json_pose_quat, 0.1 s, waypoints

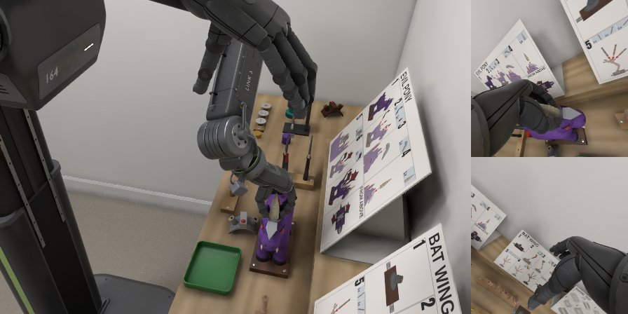R 490 -243 603, 0 0 -100, 100 0 0, 81, tips 13 -10 103, 18 89 104, 3 90 105, -11 90 102, -24 88 86. L 505 -21 225, -1 -1 -100, -90 -44 1, 20, tips 15 -22 104, 20 -56 105, 5 -54 105, -8 -33 51, -18 -34 45. Base. Camera 555 -587 796, -17 77 -62, 97 23 2
{"right": {"position": [0.490, -0.243, 0.603], "rotation": [0.001, -0.707, -0.707, 0.001], "gripper": 0.081, "thumb": [0.013, -0.010, 0.103], "index": [0.018, 0.089, 0.104], "middle": [0.003, 0.090, 0.105], "ring": [-0.011, 0.090, 0.102], "little": [-0.024, 0.088, 0.086]}, "left": {"position": [0.505, -0.021, 0.225], "rotation": [0.005, 0.848, -0.529, -0.001], "gripper": 0.020, "thumb": [0.015, -0.022, 0.104], "index": [0.020, -0.056, 0.105], "middle": [0.005, -0.054, 0.105], "ring": [-0.008, -0.033, 0.051], "little": [-0.018, -0.034, 0.045]}, "base": [0.000, 0.000, 0.000]}

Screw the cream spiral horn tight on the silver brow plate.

{"left": {"position": [0.506, -0.021, 0.226], "rotation": [-0.001, 0.971, -0.239, -0.001], "gripper": 0.021, "thumb": [0.013, -0.022, 0.104], "middle": [0.006, -0.057, 0.106], "ring": [-0.008, -0.033, 0.055], "little": [-0.018, -0.032, 0.049]}, "base": [0.001, -0.001, 0.000]}
